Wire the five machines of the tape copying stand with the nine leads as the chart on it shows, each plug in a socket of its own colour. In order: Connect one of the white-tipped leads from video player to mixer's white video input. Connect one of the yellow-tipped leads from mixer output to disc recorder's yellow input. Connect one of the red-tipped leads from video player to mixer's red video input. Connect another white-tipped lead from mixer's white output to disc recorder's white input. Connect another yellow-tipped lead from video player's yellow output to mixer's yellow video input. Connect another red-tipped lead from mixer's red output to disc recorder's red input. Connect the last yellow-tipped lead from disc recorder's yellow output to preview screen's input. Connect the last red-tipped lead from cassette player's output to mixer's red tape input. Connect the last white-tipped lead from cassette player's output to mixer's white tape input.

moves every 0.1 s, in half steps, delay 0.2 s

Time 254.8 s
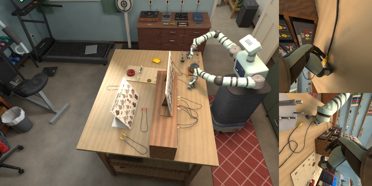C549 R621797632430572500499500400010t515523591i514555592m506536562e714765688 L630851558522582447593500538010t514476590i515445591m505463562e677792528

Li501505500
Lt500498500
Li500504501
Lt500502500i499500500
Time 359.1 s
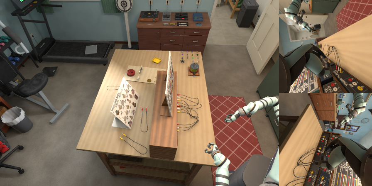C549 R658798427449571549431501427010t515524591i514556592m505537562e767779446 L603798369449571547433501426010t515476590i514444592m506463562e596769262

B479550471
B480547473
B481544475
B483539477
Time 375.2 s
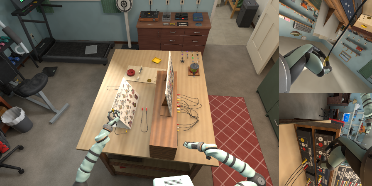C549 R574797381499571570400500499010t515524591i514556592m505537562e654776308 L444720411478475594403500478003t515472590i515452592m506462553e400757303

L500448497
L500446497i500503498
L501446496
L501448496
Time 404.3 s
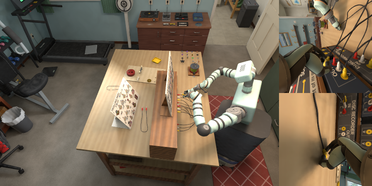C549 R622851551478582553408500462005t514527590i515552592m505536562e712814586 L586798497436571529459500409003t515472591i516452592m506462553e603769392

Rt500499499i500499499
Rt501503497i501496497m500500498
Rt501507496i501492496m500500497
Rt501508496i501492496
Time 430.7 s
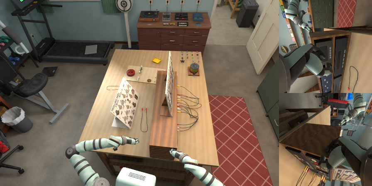C549 R549798367523571566406500534010t515524591i514555592m505537562e607774277 L473798394523571567405500532010t514476590i515444591m505464562e370769360

hold
hold
hold
L501502507t500497500i500503500
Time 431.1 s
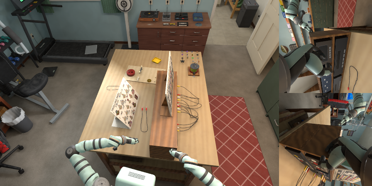C549 R548798367523571566406500534009t515524591i515555592m505537562e607774277 L473798394523571567405500532010t514476590i515444591m505464562e370769360

L507510518497498500500t500496500i500505500
L515520536494498503500t500496500
L522526551491496503500i500504500
L526534564489494503500i500503500
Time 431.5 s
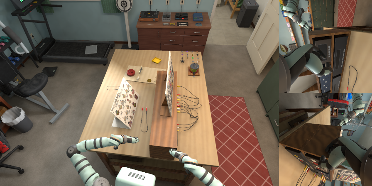C549 R548798367523571566406500534010t515524591i515555592m505537562e607774277 L474800397522572566405500532006t514474590i515447592m505464562e371770361

L529540572490494504500t500499500
L530542577490494504500t500502500
L532542578489494503500t501498498i501505498m500500499
L530542577489494503500t500499500i500501500m500500501
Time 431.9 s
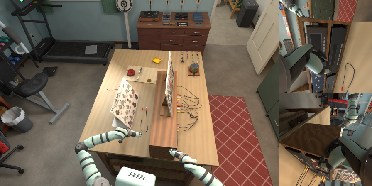C549 R548798367523571566406500534010t515524591i515555592m505537562e607774277 L480809412517578560404500528002t514472590i515450592m505464562e380777369

L530542577490492501500t500497499i500503499m500499500
L532542578490492501500t500499501i500498501m500499501
L530542577490494504500
L528544568491494503500
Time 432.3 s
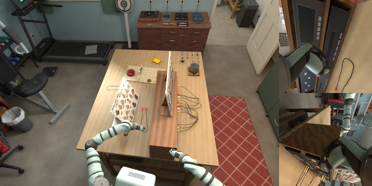C549 R548798367523571566406500534010t515524591i515555592m505537562e607774277 L487819430513584553403500524000t515470590i515453591m505464562e395785376

L522546557493494501500
L515548538496496501500
L508552523
L503554509500498500500
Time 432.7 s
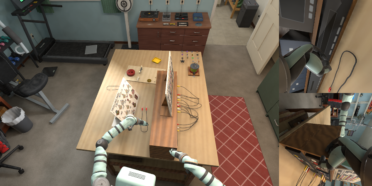C549 R549798367523571566406500534010t515524591i515555592m505537562e607774277 L493830444510588546402500520001t515470590i516451592m505463562e412791380

L500554500
L499550499
L499542499
L497532497
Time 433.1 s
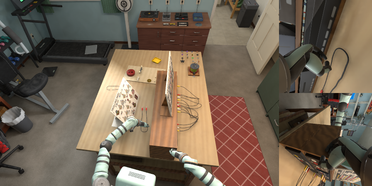C549 R549798367523571566406500534010t515524591i515555592m505537562e607774277 L494843446509589545402500520001t515470590i516451592m505463562e418797379

L499522496
L497514497
L497506497
hold
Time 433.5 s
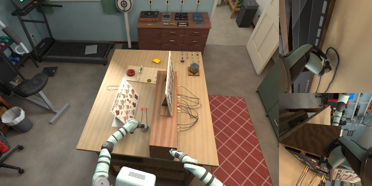C549 R549798367523571566406500534010t515524591i515555592m505537562e607774277 L494850446509589546402500520001t515470590i516451592m505463562e420802378

Rm500499501
L499498499
Rm500500499 Li499500500
Rm500501499
L499498496
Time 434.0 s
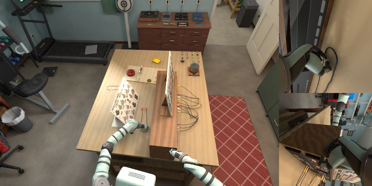C549 R549798367523571566406500534009t515524591i515555592m505536563e607774277 L494851446509589546402500520001t515470591i515451591m505463562e420802378

L499498493
L496498487e490496501
L495498477e477496500
L492498469501500499500e469500497
Rm500500501 L489498457
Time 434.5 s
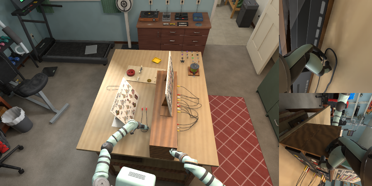C549 R549798367523571566406500534010t515524591i515555592m505537562e607774277 L493851445509588546402500519001t515470590i515451591m505463562e419802378

L486498449
L485498445500500500500
L484498440
L484498440
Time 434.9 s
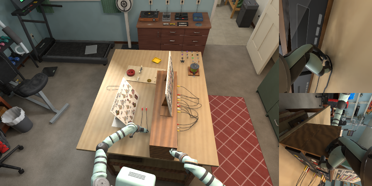C549 R549798367523571566406500534010t515524591i515556592m505537563e607774277 L492851437509588547402500519001t515470590i515451592m505463562e409801377

L484498440
L485498439
Rm500500499 L485498442
L482498442
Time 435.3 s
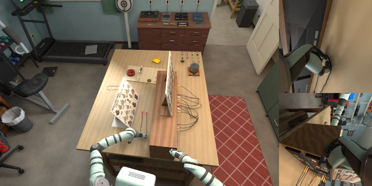C549 R549798367523571566406500534010t515524591i515556592m505537563e607774277 L488851424509588547402500519001t515470590i515451592m505463562e398800375

L479498442
L477498445i500499500
L475498446
L472498446
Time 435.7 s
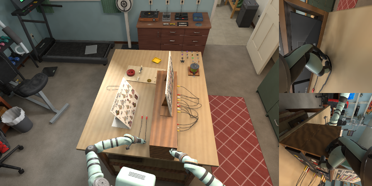C549 R549798367523571566406500534010t515524591i515556592m505537562e607774277 L484851411509588547402500519001t515470590i515451592m505463562e390799372

L471498447
Rm500500501 L469498454i500501500
L465498461
L461498471
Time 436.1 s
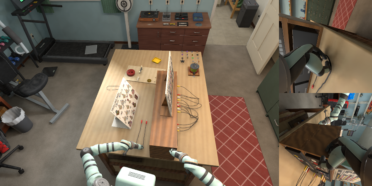C549 R549798367523571566406500534010t515524591i515556592m505537562e607774277 L478851399509588547402500519001t515470590i515450592m505463562e382799368

L458498480
L456498487
L456498490
L458496491
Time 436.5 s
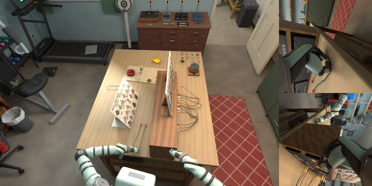C549 R549798367523571566406500534010t515524591i515556592m505537563e607774277 L470851393509588547402500519001t515470591i515451592m505463562e374796362

L465494493
L476488498
L489482503
L503472511
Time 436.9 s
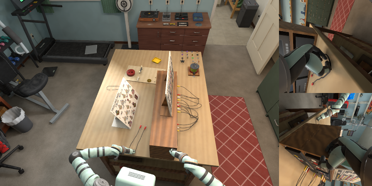C549 R548798367523571566406500534010t515524591i515556592m505537563e607774277 L461851391509588547402500519001t515470591i515451592m505463562e367790358

L511460520
L517448531
Rm500500499 L518438541
L515436544
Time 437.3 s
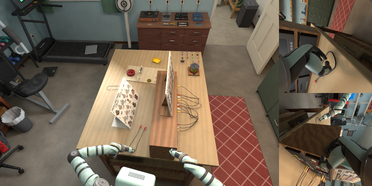C549 R548798367523571566406500534010t515524591i515556592m505537563e607774277 L461845394509588546402500519001t515470591i515451592m505463562e367786358

L512442541
L510456530
L505470517
L503484509
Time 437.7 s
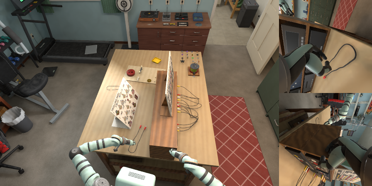C549 R548798367523571566406500534010t515524591i515556592m505537562e607774277 L464832403509588546402500519001t515470591i515451592m505463562e371781362

Rm500500501
hold
hold
hold
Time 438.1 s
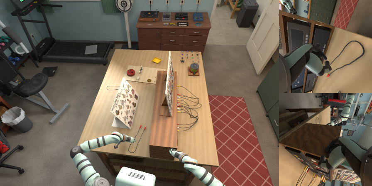C549 R548798367523571566406500534010t515524591i515556592m505536562e607774277 L465829406509588546402500519001t515470591i515451592m505463562e372780363

hold
hold
L497496500
L496494501
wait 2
L501498499t500501500i500499500
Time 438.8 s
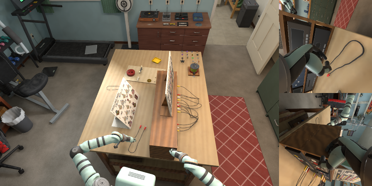C549 R548798367523571566406500534010t515524591i515556592m505536563e607774277 L465828407509588546402500519001t515470591i515451592m505463562e372780363

L507498507501502501500t500506500i499494500
L515500519503504500500
L528502534504508499500
L541504550506510497500
L553506563507512499500
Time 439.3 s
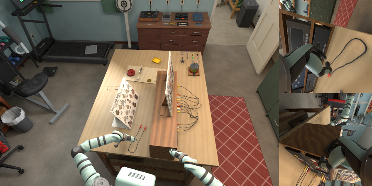C549 R548798367523571566406500534010t515524591i515556592m505537563e607774277 L466829409510588547402500521007t515474590i515446592m505463562e374781365

L560508573509516497500
L561508574509516497500
L559508571510514499500
L550518560509512497500
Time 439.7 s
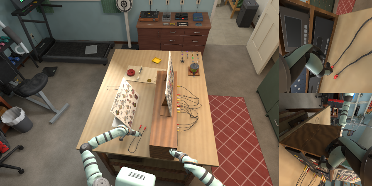C549 R548798367523571566406500534010t515524591i515556592m505537563e607774277 L478831423516586549405500531010t515476591i514445592m505463562e387789373

L538526547509508497500
Rm500500499 L522532529506504497500
L510536513504502499500e528520500
L501528504
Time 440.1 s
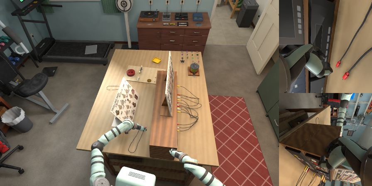C549 R549798367523571566406500534010t515524591i515556592m505537563e607774277 L489835437522583551408500540010t515476591i514445592m505463562e404796378

L499516499
L499508499
L499500499500500500500
Rm500500501
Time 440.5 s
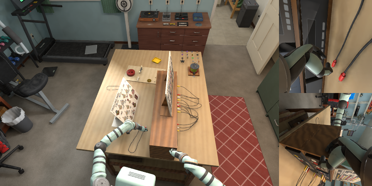C549 R549798367523571566406500534010t515524591i515556592m505537562e607774277 L491842439523582553409500541010t515476591i514445592m505463562e408799377

hold
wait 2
L503496503500502500500
L507496510500506500500
L510496516500508500500
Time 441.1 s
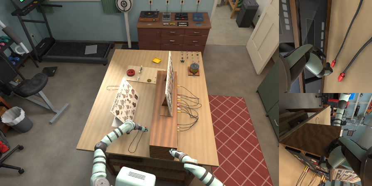C549 R549798367523571566406500534010t515524591i515556592m505536563e607774277 L491842439523582552409500541010t515476591i514445592m505463562e408799377

L511496517500510500500
L511496514500508500500
L508498511501506499500
L503496506
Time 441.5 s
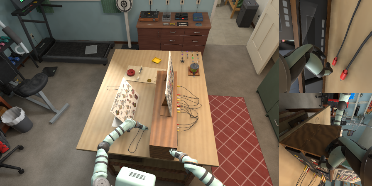C549 R549798367523571566406500534010t515524591i515556592m505536563e607774277 L493842442527582551411500546010t515476591i514445592m505463562e415800378

hold
hold
hold
hold
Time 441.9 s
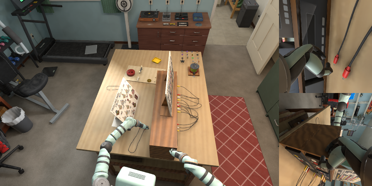C549 R549798367523571566406500534010t515524591i515556592m505536563e607774277 L495842444528582550413500549010t515476591i514445592m505463562e418800378

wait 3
Rm500501500
hold
L499496496
hold
hold
L499502499
Rm500499500 L499510499
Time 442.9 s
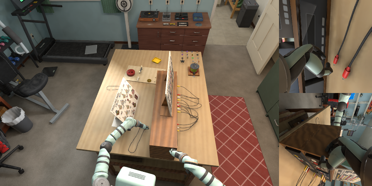C549 R549798367523571566406500534010t515524591i515556592m505537562e607774277 L495842444528582550413500549010t515476591i514445592m505463562e418800378

L500518497
L500524497500500503500
L499526499
L497522497
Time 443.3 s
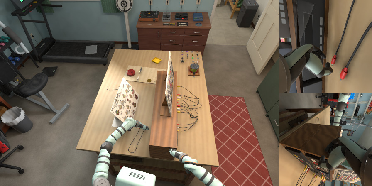C549 R549798367523571566406500534010t515524591i515556592m505537563e607774277 L495845444528582550413500549010t515476591i514445592m505463562e419801378

L499514496
L497508497
hold
hold
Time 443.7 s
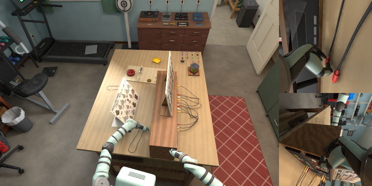C549 R549798367523571566406500534010t515524591i515556592m505536562e607774277 L495851444527582550413499549010t515476591i514445592m505463562e421804377

Lt500497500i500503500
Lt500495500i501505500
hold
Li500505500
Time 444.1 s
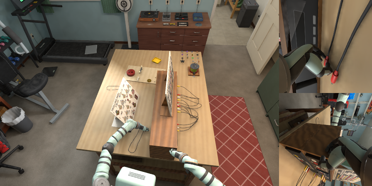C549 R549798367523571566406500534010t515524591i515556592m505536562e607774277 L495851444527582550413499549008t514475590i515446592m505463562e421804377

Li500505500
Lt500502499i500501499
Lt501498498i501504498m500500498
Lt501494496i501507496m500500497
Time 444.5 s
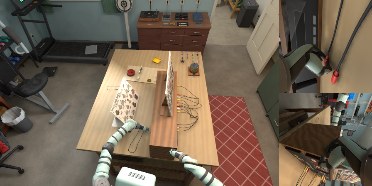C549 R549798367523571566406500534010t515524591i515556592m505536562e607774277 L495851444527582550413499549003t514472591i515450592m505463562e421804377

Lt501492496i502508496
Lt501491496i502509496m500500497
hold
Lm500500497
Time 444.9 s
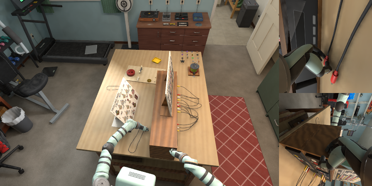C549 R549798367523571566406500534010t515524591i515556592m505536562e607774277 L495851444527582550413499549002t515472589i516451591m505463560e421804377

hold
Lm500500498
R499496496 L499494499m500500498
R499494493 L499488499
R499494493 L497476497501500499500t501492497i500507496m500500498
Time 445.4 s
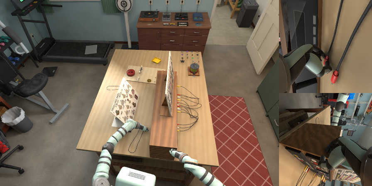C549 R549798367523571566406500534010t515524591i515556592m505536562e607774277 L495851444527582550413499549002t515472590i516451591m505463556e421804377

R500494492 L497462497503498497500t501496499i500505498m500500498
L499444496506498497500i500504499m500499498
L497432494507498496500e472472508
R497498497 L494424491511496492500e458470505
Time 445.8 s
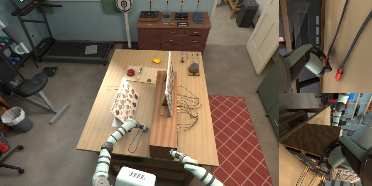C549 R549797366523571566406500534010t515524591i515556592m505536562e607773276 L495847445528581551412500548002t515472590i516451591m505463554e419802378

L490418487517494489500i500504497
L486414483523490489500t500495498i500505497
L485416479527488488500t500494497i501506497
L485418476528490486500t500492496i501507496
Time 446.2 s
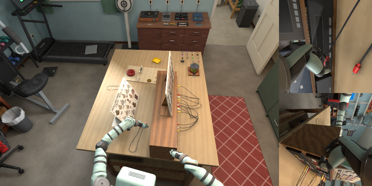C549 R549797366523571566406500534010t515524591i515556592m505536562e608773275 L494830443530575560411500545003t515472590i515451592m505462553e409796379

L485418476528490486500i502508496
L485418476528488486500t501491495i502509495
L485418476528488489500t501491496
L485414476530490490500t501490496i501510495
